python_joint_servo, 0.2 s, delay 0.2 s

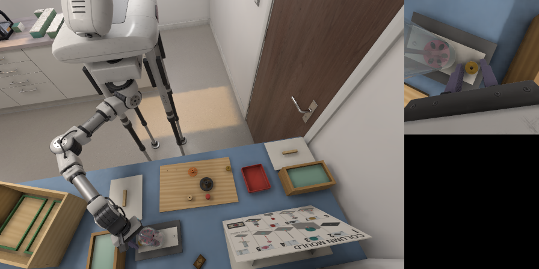R joints 47 92 -95 86 -89 59 5, 891 13 40, 35 24 -90, 57 -82 0, 34. Torso joints 661. Base. Camera 984 314 932, -55 3 -83, 15 99 -5
arm.servo_j([0.821, 1.612, -1.665, 1.504, -1.560, 1.038, 0.081])
arm.gripper.move(0.034)
torso.move(0.661)
base.move(0.000, 0.000, 0.000)

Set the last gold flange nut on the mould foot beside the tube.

arm.servo_j([0.826, 1.624, -1.655, 1.512, -1.551, 1.047, 0.087])
arm.gripper.move(0.040)
